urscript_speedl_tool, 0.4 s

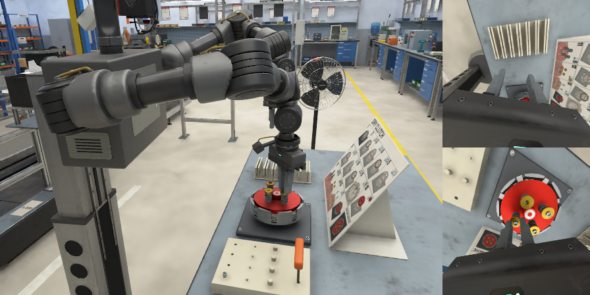R 173 443 826, 0 100 0, -44 1 90, 17. L 203 353 1128, 0 100 0, 83 0 -56, 46. Base. Camera 575, -1 36 93, 100 2 0

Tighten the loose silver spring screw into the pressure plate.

speedl(in_tool([0.000, 0.000, 0.002, -0.01, 0.00, -2.25]), a=5) # right
rq_move(216) # right
speedl(in_tool([0.000, 0.000, 0.000, 0.00, 0.00, 0.00]), a=5) # left
rq_move(149) # left
set_base([0.000, 0.000, 0.000])
